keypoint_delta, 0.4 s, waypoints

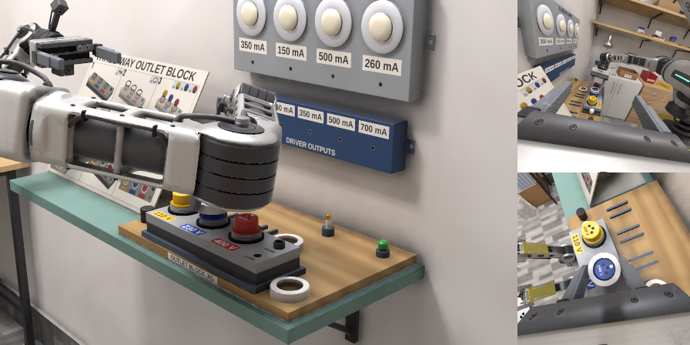R -76 400 1125, -31 82 48, 84 0 54, 55. L -318 213 1364, 69 7 -72, -73 -1 -69, 110. Camera 506, 0 30 95, 100 0 0

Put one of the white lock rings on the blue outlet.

R500510500509499505491499494 L501500500
